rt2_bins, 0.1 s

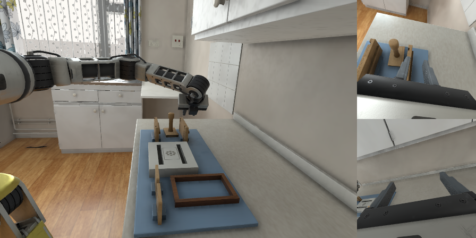R 365 -437 376, 94 33 -7, 33 -94 -3, 110. L 502 485 134, -12 75 -65, 99 15 0, 31. Base. Camera 505 -344 370, -5 95 -31, 100 7 5

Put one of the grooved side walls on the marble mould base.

0 128 128 128 128 128 128 0 121 128 129 128 128 130 183 128 128 128
